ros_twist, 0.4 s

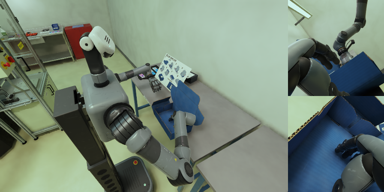R 473 -43 897, 1 2 -100, 10 99 2, 96, tips 18 -8 122, 29 106 123, 6 107 125, -18 107 121. L 484 279 1021, -5 -69 -72, 4 72 -70, 60, tips 17 -9 124, 27 -85 125, 6 -85 125, -16 -86 121. Base. Camera 22 -527 1737, 30 70 -64, 90 -43 -5

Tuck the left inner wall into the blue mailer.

right_twist: {linear: {x: 0.000, y: 0.000, z: 0.000}, angular: {x: 0.00, y: 0.00, z: 0.00}}
right_gripper: {position: 0.096}
right_thumb: {thumb_x: 0.000, thumb_y: 0.000, thumb_z: 0.000}
right_index: {index_x: 0.000, index_y: 0.000, index_z: 0.000}
right_middle: {middle_x: 0.000, middle_y: 0.000, middle_z: 0.000}
right_ring: {ring_x: 0.000, ring_y: 0.000, ring_z: 0.000}
left_twist: {linear: {x: 0.001, y: -0.014, z: -0.013}, angular: {x: 0.00, y: 0.00, z: 0.00}}
left_gripper: {position: 0.059}
left_thumb: {thumb_x: 0.000, thumb_y: 0.000, thumb_z: 0.000}
left_index: {index_x: 0.000, index_y: 0.003, index_z: 0.000}
left_middle: {middle_x: 0.000, middle_y: 0.000, middle_z: 0.000}
left_ring: {ring_x: 0.000, ring_y: 0.005, ring_z: 0.000}
cmd_vel: {linear: {x: 0.000, y: 0.000}, angular: {z: 0.000}}
